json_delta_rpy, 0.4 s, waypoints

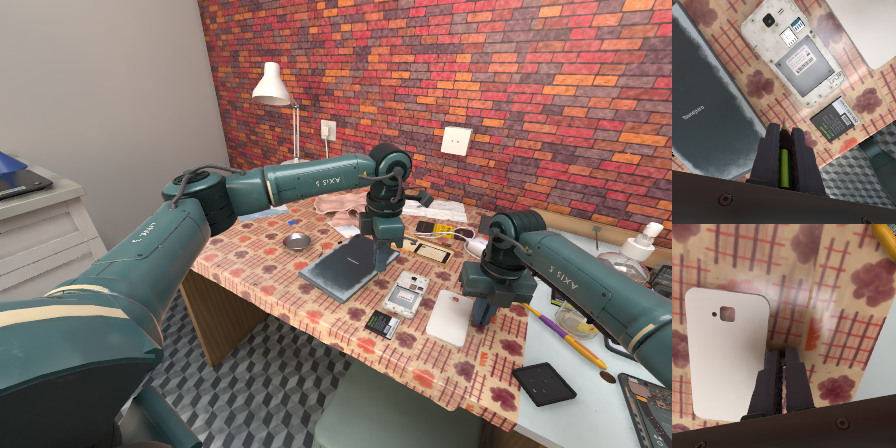R 582 34 15, 3 1 -100, 41 -91 1, 6. L 526 237 97, 0 -1 -100, -77 -64 0, 11. Base. Head 35 30. Camera 103 52 455, 71 49 -51, 57 -82 0

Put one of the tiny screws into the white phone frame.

{"right": {"position": {"x": -1.1, "y": 1.3, "z": -3.2}, "rotation": {"roll": -0.2, "pitch": 0.0, "yaw": -0.6}, "grip": 0.07}, "left": {"position": {"x": 0.0, "y": 0.0, "z": 0.2}, "rotation": {"roll": 0.1, "pitch": 0.0, "yaw": 0.0}, "grip": 0.00}, "base": {"forward": 0.3, "left": 0.9, "turn_left": 0.0}, "head": {"pan": -0.3, "tilt": -0.1}}
